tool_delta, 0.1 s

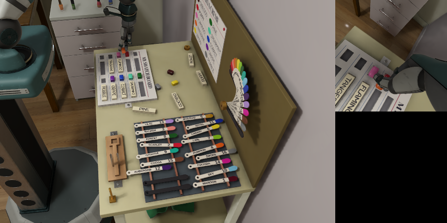R -164 785 1068, 2 80 -60, -3 60 80, 0, tips 48 49 117, 20 43 119, 5 40 64. Base. Camera 1633, 1 75 67, 100 -2 0

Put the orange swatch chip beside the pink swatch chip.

R542500500500501500500t493499502i500502501 B500500500
